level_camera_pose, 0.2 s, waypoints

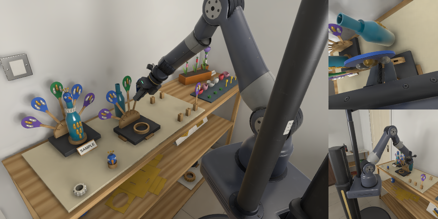R -120 479 876, -63 77 9, 59 40 70, 9. Base. Camera 625, 1 52 85, 100 -2 0
R470620469437577509559540570009 B500500500

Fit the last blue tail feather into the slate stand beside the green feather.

R470620469437577509560540570028
